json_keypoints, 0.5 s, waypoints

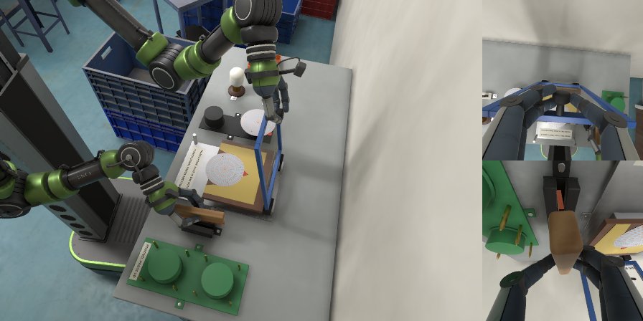R 472 -209 932, 69 -1 -72, 1 100 0, 15, tips 0 -15 144, 12 18 146, -12 18 146. L 664 -46 1202, 37 -6 -93, -14 -99 0, 17, tips 0 18 145, 12 -18 146, -12 -15 146. Base. Camera 611 -550 1761, -3 54 -84, 99 10 3
{"right": {"points": [388.6, -208.0, 1018.7, 471.3, -226.4, 931.8, 471.7, -191.1, 932.0], "thumb": [0.0, -14.7, 143.9], "index": [11.5, 17.9, 146.2], "middle": [-11.5, 17.6, 146.4]}, "left": {"points": [619.1, -38.7, 1313.4, 661.0, -64.3, 1202.3, 666.4, -27.2, 1202.1], "thumb": [0.0, 17.9, 144.6], "index": [11.5, -17.9, 146.0], "middle": [-11.5, -15.5, 146.0]}, "base": [0.0, 0.0, 0.000]}

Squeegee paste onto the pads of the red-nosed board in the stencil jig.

{"right": {"points": [409.6, -235.8, 1046.6, 492.3, -222.8, 960.1, 486.8, -202.9, 960.2], "thumb": [0.0, 13.4, 128.9], "index": [11.5, -7.0, 134.4], "middle": [-11.5, -7.2, 134.9]}, "left": {"points": [466.6, -15.7, 1260.6, 530.7, -36.9, 1160.7, 534.0, -14.4, 1160.6], "thumb": [0.0, 2.5, 138.8], "index": [11.5, -6.2, 142.3], "middle": [-11.5, -4.6, 142.0]}, "base": [0.2, 0.0, 0.000]}
